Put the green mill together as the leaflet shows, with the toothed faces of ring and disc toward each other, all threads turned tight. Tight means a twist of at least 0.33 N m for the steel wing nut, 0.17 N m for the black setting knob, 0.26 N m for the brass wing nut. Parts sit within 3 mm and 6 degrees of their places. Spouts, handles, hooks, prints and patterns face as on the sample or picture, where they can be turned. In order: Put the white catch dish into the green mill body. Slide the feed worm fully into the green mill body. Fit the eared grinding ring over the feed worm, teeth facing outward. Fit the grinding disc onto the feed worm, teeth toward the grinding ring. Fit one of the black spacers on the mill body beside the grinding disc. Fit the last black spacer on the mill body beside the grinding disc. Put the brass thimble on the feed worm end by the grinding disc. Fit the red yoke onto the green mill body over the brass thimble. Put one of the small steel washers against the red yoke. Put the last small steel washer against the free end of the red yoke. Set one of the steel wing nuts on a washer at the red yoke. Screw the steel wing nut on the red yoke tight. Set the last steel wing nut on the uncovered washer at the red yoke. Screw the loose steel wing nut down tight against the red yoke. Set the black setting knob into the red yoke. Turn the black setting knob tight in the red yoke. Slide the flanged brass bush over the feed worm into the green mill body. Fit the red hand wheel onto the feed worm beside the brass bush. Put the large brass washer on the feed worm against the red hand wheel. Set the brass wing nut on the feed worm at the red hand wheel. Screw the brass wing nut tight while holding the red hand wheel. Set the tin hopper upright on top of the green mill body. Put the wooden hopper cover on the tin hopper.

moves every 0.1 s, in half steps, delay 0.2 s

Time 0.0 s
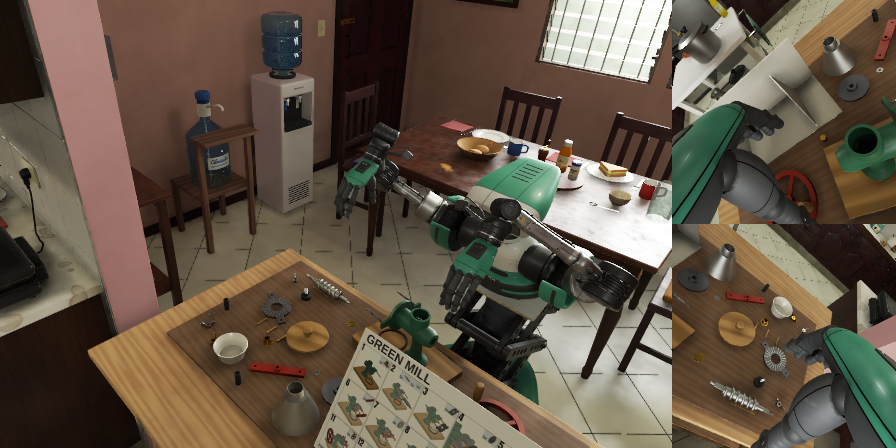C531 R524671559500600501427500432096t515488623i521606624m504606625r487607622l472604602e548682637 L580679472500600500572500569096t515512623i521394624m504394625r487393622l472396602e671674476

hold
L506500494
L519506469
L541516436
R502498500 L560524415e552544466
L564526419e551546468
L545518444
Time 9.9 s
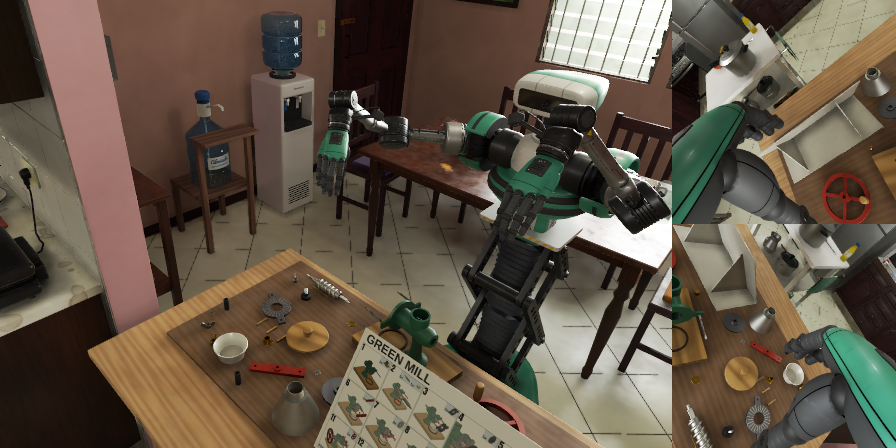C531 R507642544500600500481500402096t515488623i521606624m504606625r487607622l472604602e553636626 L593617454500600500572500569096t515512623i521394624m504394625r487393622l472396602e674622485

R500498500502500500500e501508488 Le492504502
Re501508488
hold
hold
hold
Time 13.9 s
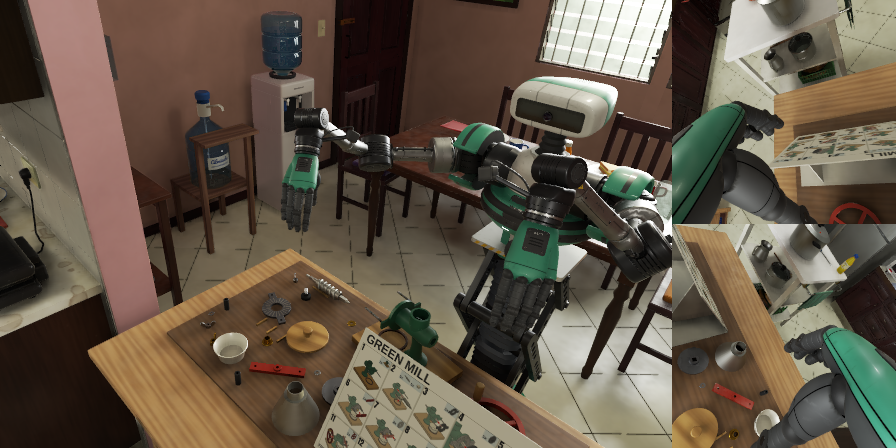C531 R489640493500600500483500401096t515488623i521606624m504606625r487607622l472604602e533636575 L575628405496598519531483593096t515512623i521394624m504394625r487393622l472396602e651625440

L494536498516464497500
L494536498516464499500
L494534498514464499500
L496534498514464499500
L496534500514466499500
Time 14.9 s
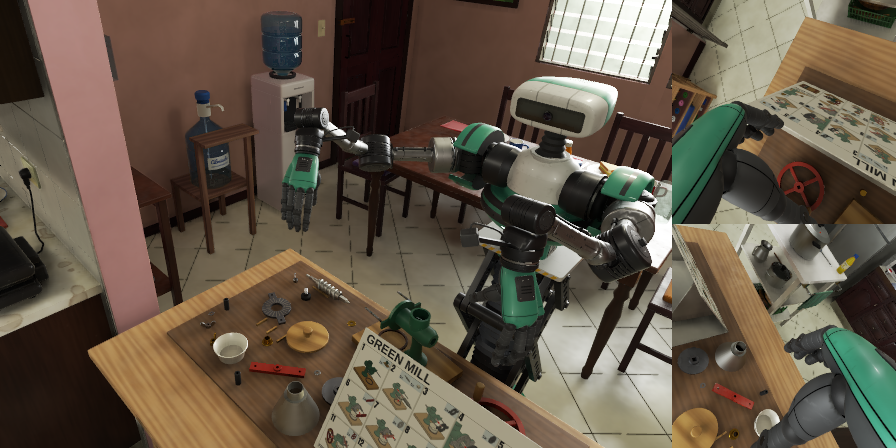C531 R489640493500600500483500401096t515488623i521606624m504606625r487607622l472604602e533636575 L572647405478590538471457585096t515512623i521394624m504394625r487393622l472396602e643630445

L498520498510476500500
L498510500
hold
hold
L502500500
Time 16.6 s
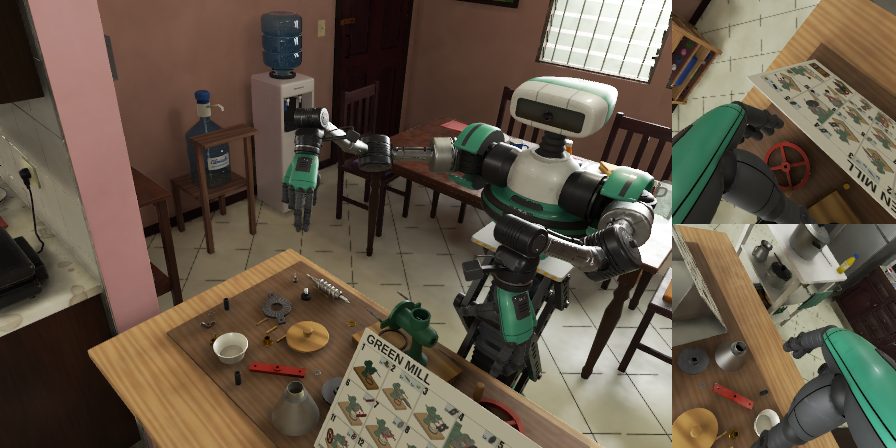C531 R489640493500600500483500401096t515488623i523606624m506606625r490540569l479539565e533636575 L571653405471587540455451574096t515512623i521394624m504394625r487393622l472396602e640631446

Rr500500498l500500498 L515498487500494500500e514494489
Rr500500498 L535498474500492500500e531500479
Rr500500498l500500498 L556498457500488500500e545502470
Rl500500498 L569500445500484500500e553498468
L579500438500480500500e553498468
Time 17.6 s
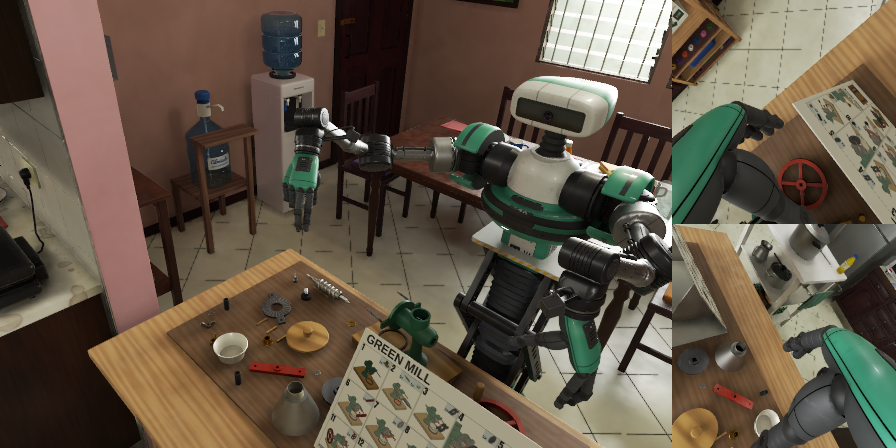C531 R489640493500600500483500401096t515488623i523606624m506606625r490540566l479539560e533635575 L595653385463587533440451563096t515512623i521394624m504394625r487393622l472396602e659630436

L562500451500486500500
L544500464500490498500
L523500483500494498500
L508498496
hold
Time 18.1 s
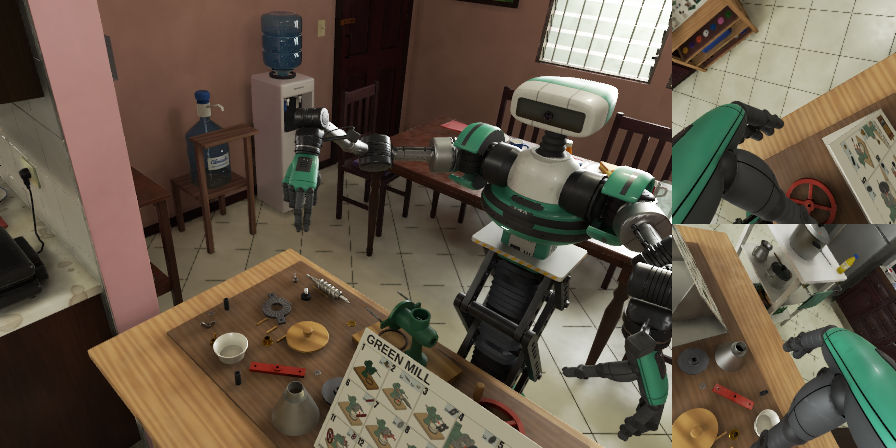C531 R489640493500600500483500401096t515488623i523606624m506606625r490540566l479539560e533635575 L611653372459587528432451554096t515512623i521394624m504394625r487393622l472396602e664629435

hold
Rt500503501i500494501m500497500
Rt500508501i500489501m500492500
Rt500512501i501486501m500488500
Rt500512500i501488500m500488500
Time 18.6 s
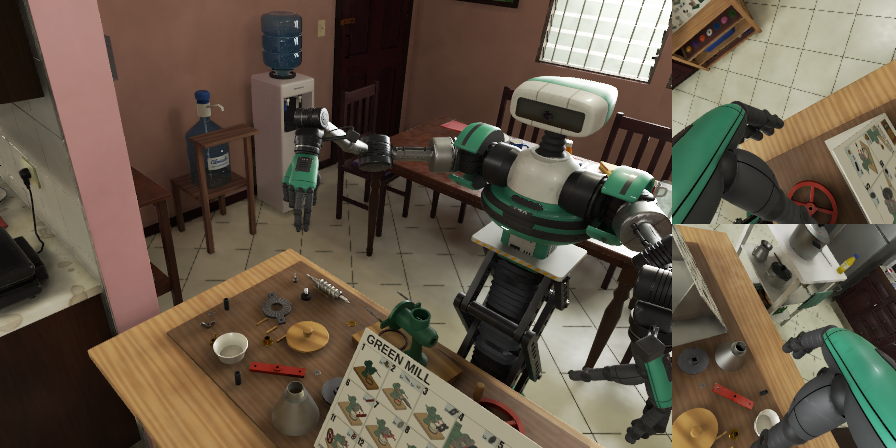C531 R489640493500600500483500401090t515493624i523597625m506601625r490540566l479539560e533635575 L611653372459587528432451554096t515512623i521394624m504394625r487393622l472396602e664629435

Rt500511500i500489500m500488500
Rt500512500i500489500m500488500
Rt500514500i500488500m500488500
Rt500512500i500488500m501488500
Rt500511500i500488500m501488500
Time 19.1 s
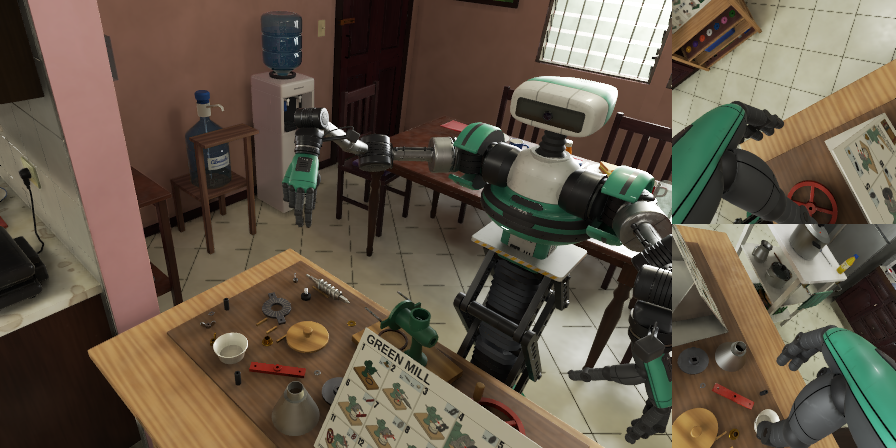C531 R489640493500600500483500401052t515513624i524578626m506581625r490540566l479539560e533635575 L611653372459587528432451554096t515512623i521394624m504394625r487393622l472396602e664629435

Rt500509500i500494500m500488500
Rt500509500i500495500m500495500
Rt500503500m500495500
Rt500503500
Rt500503499i500497499m500497499l500500499
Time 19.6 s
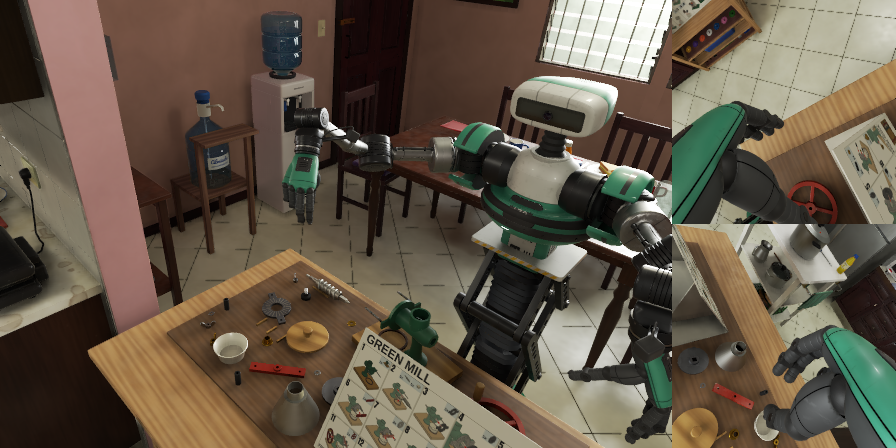C531 R489640493500600500483500401028t515525624i524567626m507568625r490540566l479539560e533635575 L611653372459587528432451554096t515512623i521394624m504394625r487393622l472396602e664629435

Rt501511497i499494498m500494498r500501498l501501498
Rt500501500i500501500m499500500r500501500l501500500
Ri500502501m500501501
Rm500503501r500500501l500500501
hold
hold
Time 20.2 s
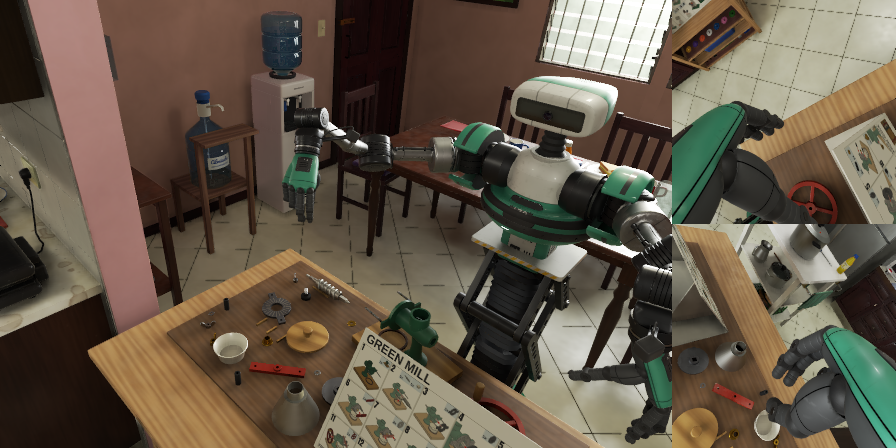C531 R489640493500600500483500401025t515527624i524567626m506567625r490540566l479539560e533635575 L611653372459587528432451554096t515512623i521394624m504394625r487393622l472396602e664629435

hold
hold
R500498502
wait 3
R502504500 L500504500
R500516500e500528490 L500514500e496522498
R500530500e497550484 L500530498e496540496
R500548498e497566482 L498548498e502554492
R498552498e495566488 L498554498e510552490
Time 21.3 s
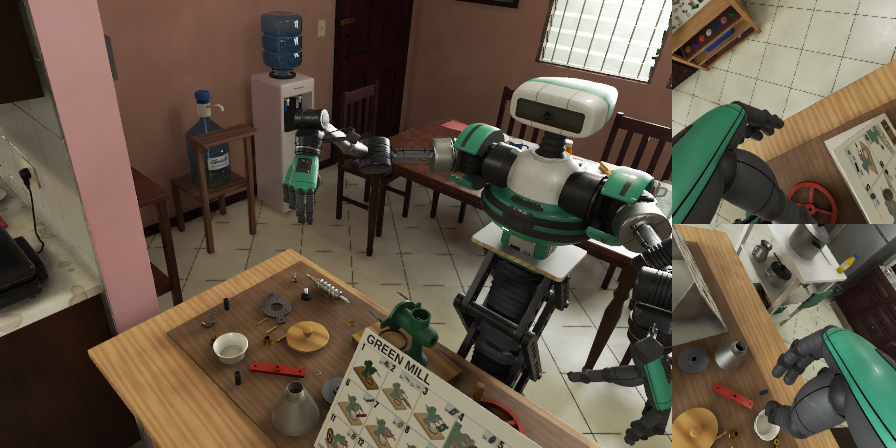C531 R489643494500600500484500401025t515527624i524567626m506567625r490540566l479539560e533641574 L612656372459587528432451554096t515512623i521394624m504394625r487393622l472396602e663633434

R498546498e496556490 L498546500e512544489
R500538500e496548490 L502538500e510538492
R502532502e496544492 L502530502e508532492
R502528502e496540492 L502528502e508530492
R500528502e494536492 L500528500e506528492
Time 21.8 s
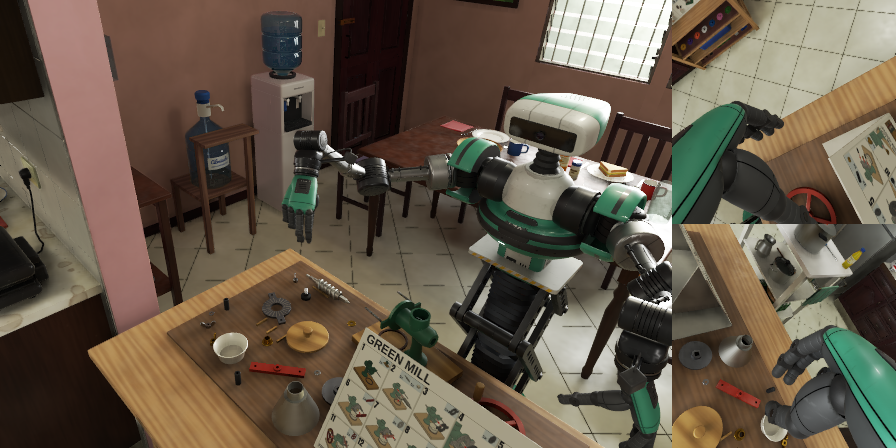C531 R489655493500600500483500401025t515527624i524567626m506567625r490540566l479539560e532655571 L611668372460587528432451554096t515512623i521394624m504394625r487393622l472396602e666644432

R500532500e494540492 L500532500e508530492
R500530500e494540492 L500530500e508532492
R502532500e494542492 L500530500e508532492
R500530500e494542492 L502532500e508532492
R500532500e494544490 L502532502e510532490
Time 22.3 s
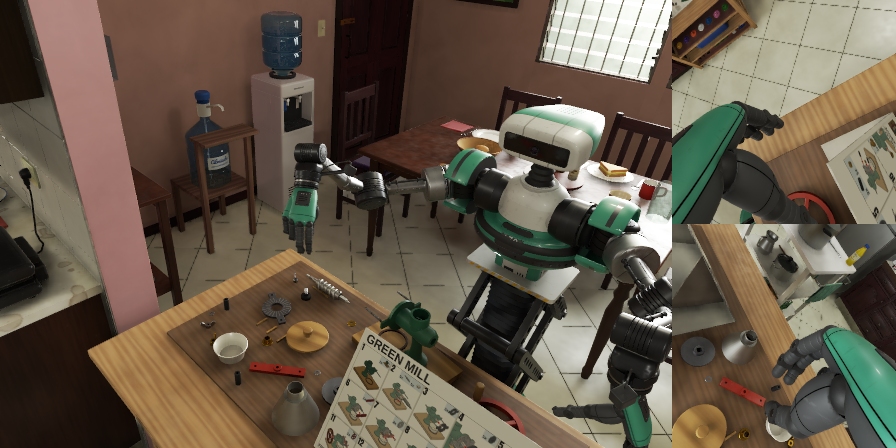C531 R489665493500600500483500401025t515527624i524567626m506567625r490540566l479539560e531666570 L611677372460587528432451554096t515512623i521394624m504394625r487393622l472396602e668653430

R502530502e494546490 L502530502e510532490
R502524502e493544488 L502524502e508530490
R502510502e493530486 Le504520494
R502498502e498512490 L502498502
hold
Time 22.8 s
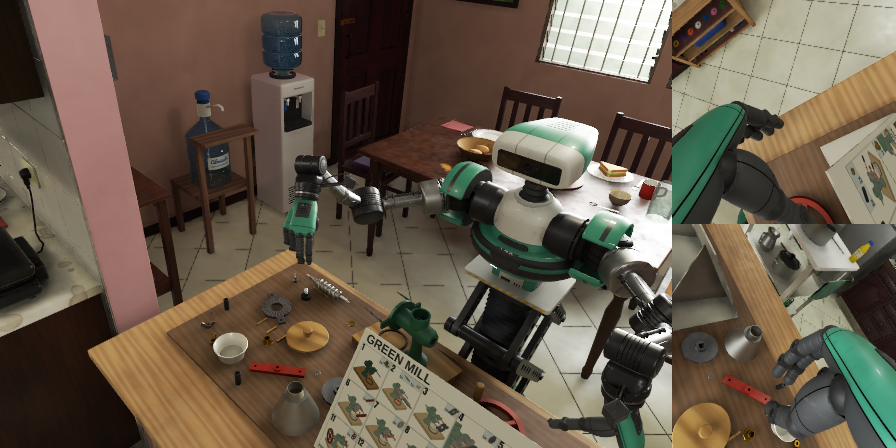C531 R489670493500600500483500401025t515527624i524567626m506567625r490540566l479539560e529677567 L611683372459587528432451554096t515512623i521394624m504394625r487393622l472396602e670661427

hold
hold
R486522501498506502500
R470542503496512502500
R456562506494518504500
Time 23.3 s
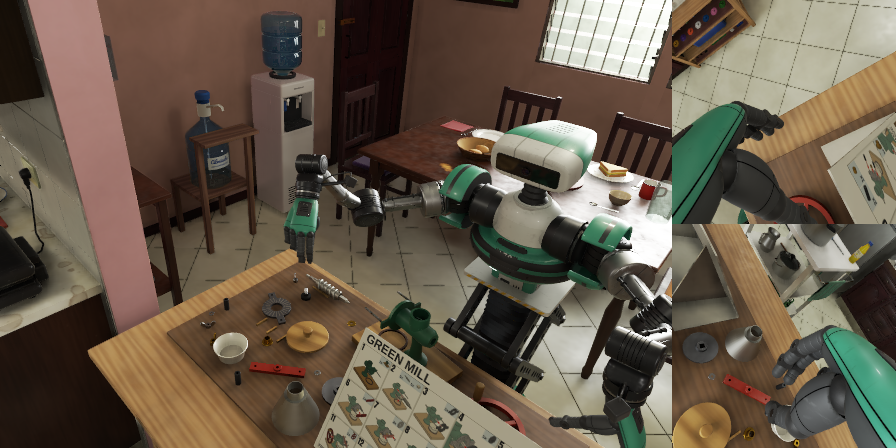C531 R487672494499600499481499402025t515527624i524567626m506567625r490540566l479539560e529678567 L612682372459587528432451554096t515512623i521394624m504394625r487393622l472396602e670660428

R446572507490522504500
R440582509490524506500
R438584509490524506500
R438586507490526506500
R436586507488526507500
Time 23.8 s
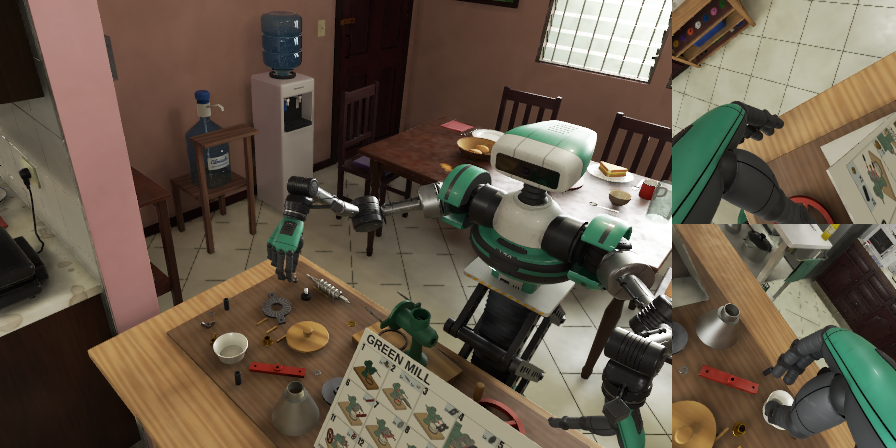C531 R472692495494600492462490408025t515527624i524567626m506567625r490540566l479539560e531688574 L611682372459587528432451554096t515512623i521394624m504394625r487393622l472396602e670660427

R438586507488526507500
R438586509490526506500
R438586507490526506500
R436586507488526507500
R438584507488526507500
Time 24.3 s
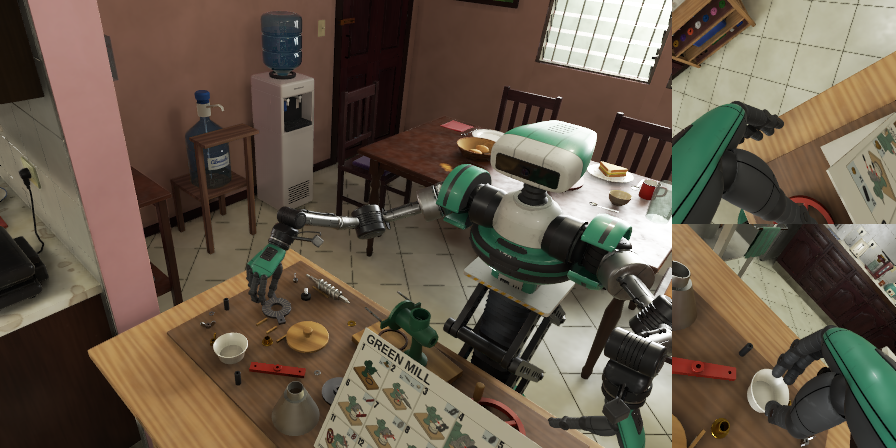C531 R456714497487598485443480420025t515527624i524567626m506567625r490540566l479539560e534697577 L611682372459587528432451554096t515512623i521394624m504394625r487393622l472396602e670660427

R442580507490524506500
R452566504492520506500 L500500500
R464550504494516504500
R482528501
hold
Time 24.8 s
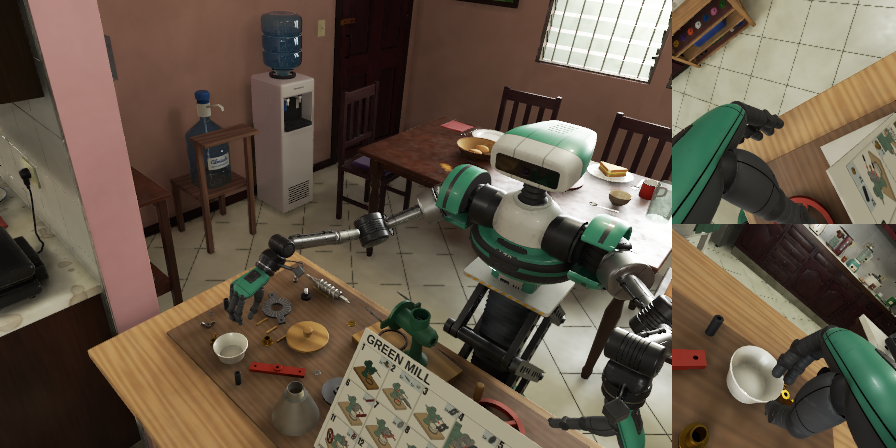C531 R443730498480596481431473433025t515527624i524567626m506567625r490540566l479539560e536702574 L611683372459587528432451554096t515512623i521394624m504394625r487393622l472396602e670660427

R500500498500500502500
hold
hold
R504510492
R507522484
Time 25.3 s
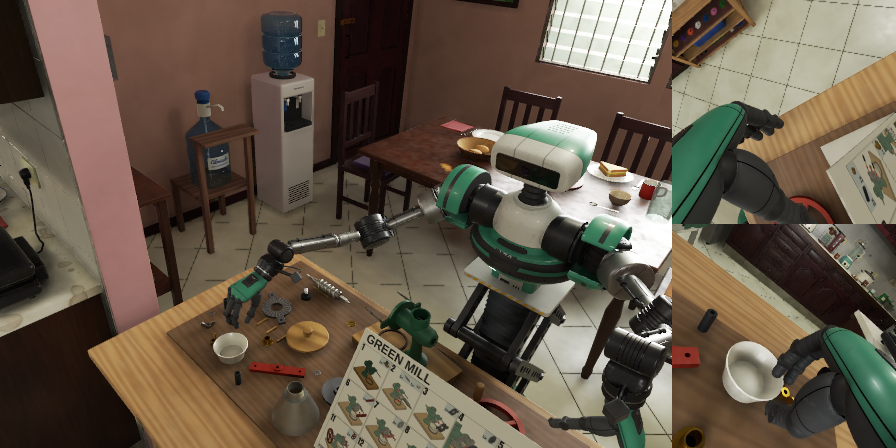C531 R443731498479596481431472434025t515527624i524567626m506567625r490540566l479539560e536702573 L611682372459587528432451554096t515512623i521394624m504394625r487393622l472396602e670660427

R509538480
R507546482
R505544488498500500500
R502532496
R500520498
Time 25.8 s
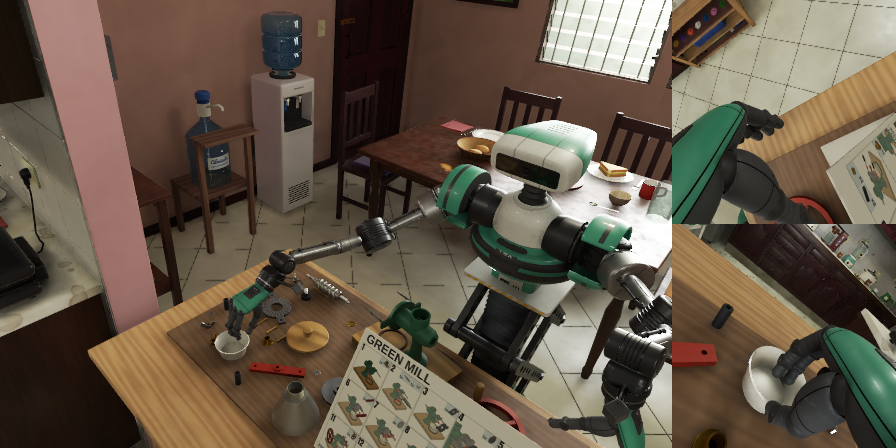C531 R444740494479596480431471434025t515527624i524567626m506567625r490540566l479539560e538705570 L611683372459587528432451554096t515512623i521394624m504394625r487393622l472396602e670660427

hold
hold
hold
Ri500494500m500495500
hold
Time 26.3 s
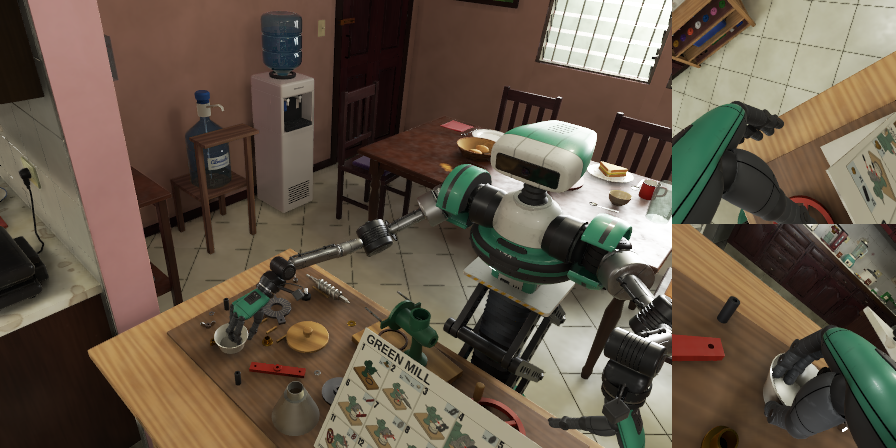C531 R444743493479596480431471434025t516526624i523566626m506567625r490540566l479539560e538705570 L611682372459587528432451554096t515512623i521394624m504394625r487393622l472396602e670660428

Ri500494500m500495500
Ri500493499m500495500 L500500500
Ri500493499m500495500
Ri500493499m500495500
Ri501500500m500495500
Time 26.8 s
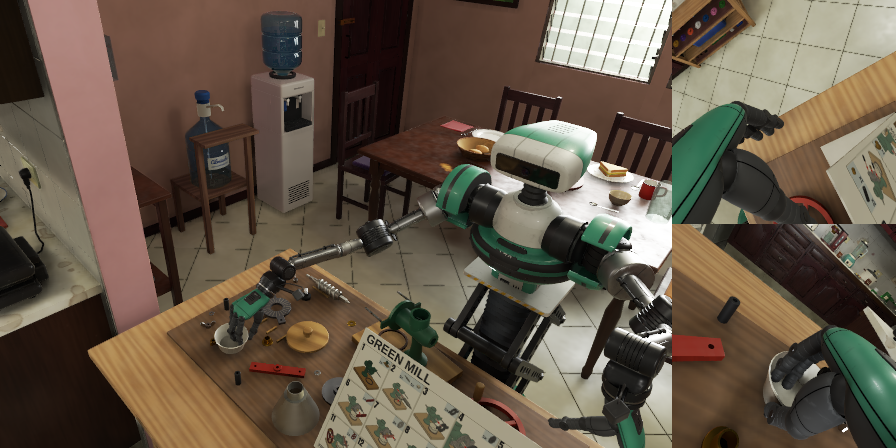C531 R444743493479596480431471434017t515526624i523558625m506559625r490540566l479539560e538705569 L611683372459587528432451554096t515512623i521394624m504394625r487393622l472396602e670660427

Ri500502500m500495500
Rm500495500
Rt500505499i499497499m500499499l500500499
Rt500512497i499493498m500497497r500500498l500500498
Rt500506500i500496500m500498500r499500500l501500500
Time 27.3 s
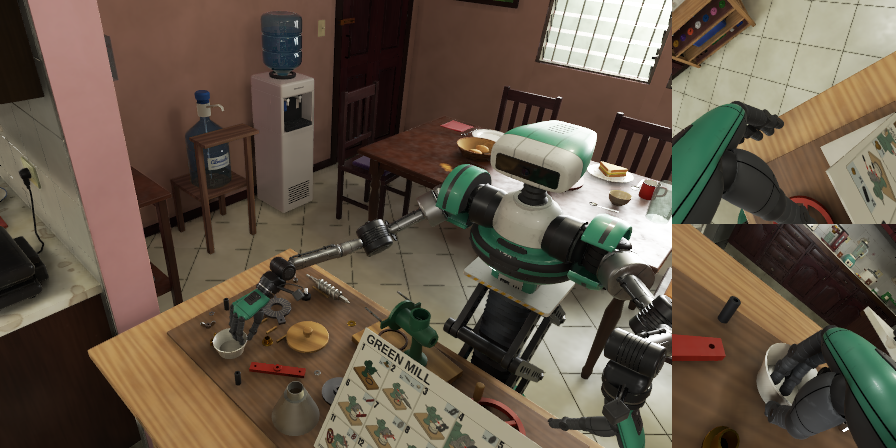C531 R444743493479596480431471434010t515529624i523556625m506552625r490540566l479539559e538705569 L611683372459587528432451554096t515512623i521394624m504394625r487393622l472396602e670660427

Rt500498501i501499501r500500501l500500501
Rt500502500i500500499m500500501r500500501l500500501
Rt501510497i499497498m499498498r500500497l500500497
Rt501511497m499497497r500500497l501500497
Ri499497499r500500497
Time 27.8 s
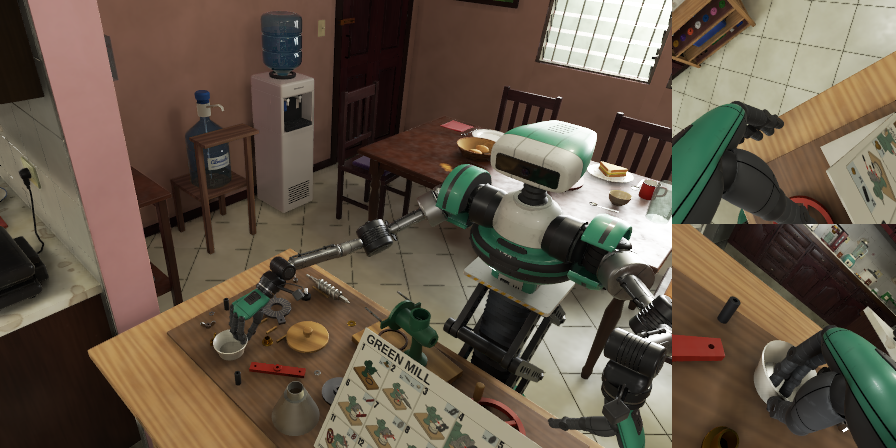C531 R444743493479596480431471434002t515535623i523554624m506550624r490540564l479539558e538705569 L611683372459587528432451554096t515512623i521394624m504394625r487393622l472396602e670660427

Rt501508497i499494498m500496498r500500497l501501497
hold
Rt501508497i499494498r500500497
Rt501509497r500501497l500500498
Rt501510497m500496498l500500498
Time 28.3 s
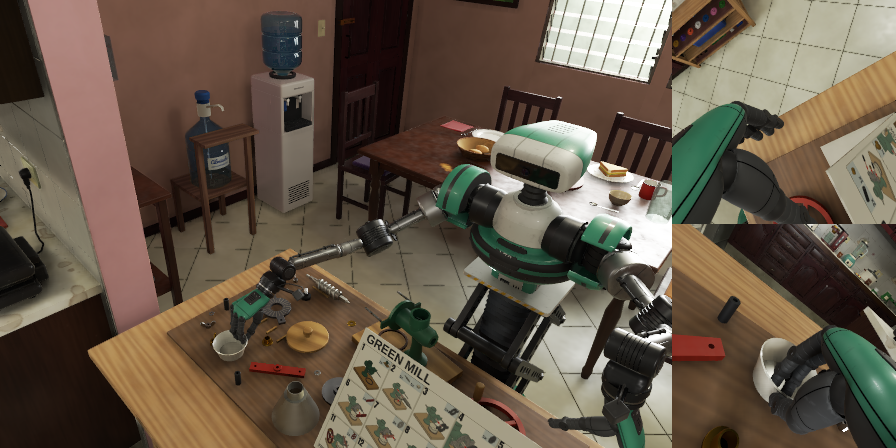C531 R444743493479596480431471434000t515536623i523553624m506549623r490540560l479540554e538705569 L611683372459587528432451554096t515512623i521394624m504394625r487393622l472396602e670660428

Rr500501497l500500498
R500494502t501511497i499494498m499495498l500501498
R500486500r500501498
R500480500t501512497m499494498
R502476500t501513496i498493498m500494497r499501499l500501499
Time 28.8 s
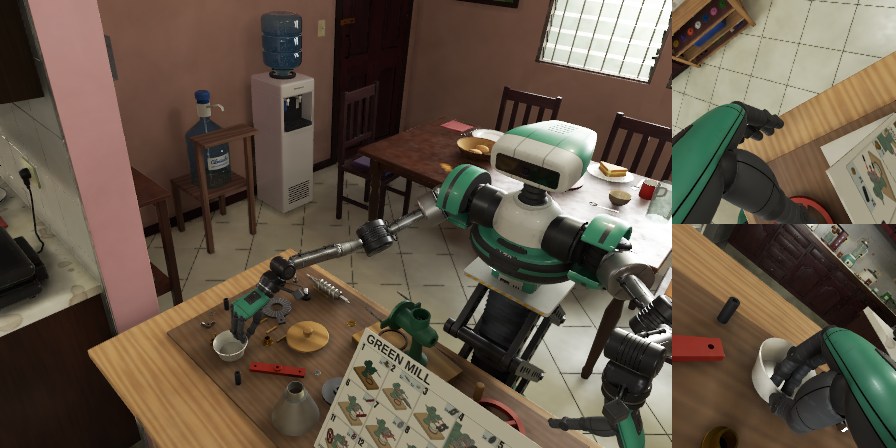C531 R444741493479596480431471434000t515536623i524552624m505549624r490542556l478541551e538705570 L611683372459587528432451554096t515512623i521394624m504394625r487393622l472396602e670660427

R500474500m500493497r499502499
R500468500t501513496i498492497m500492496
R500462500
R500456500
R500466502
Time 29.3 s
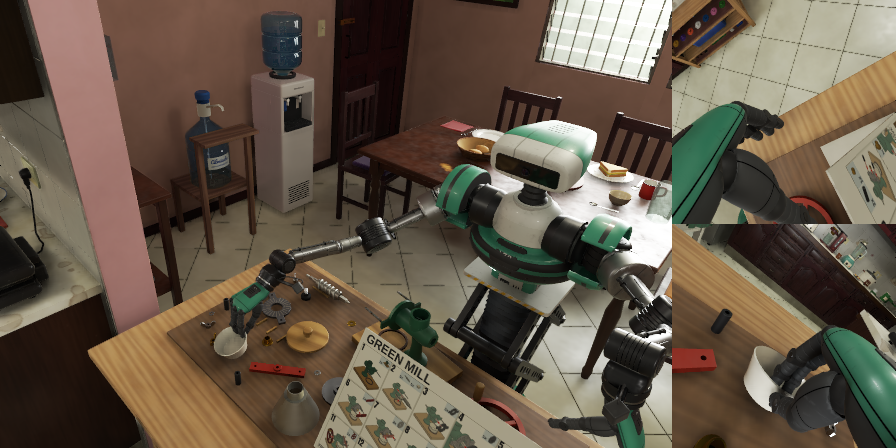C531 R444735493479596480431471434000t515536623i523552625m507550625r490543556l478542551e537703570 L611683372459587528432451554096t515512623i521394624m504394625r487393622l472396602e670660428

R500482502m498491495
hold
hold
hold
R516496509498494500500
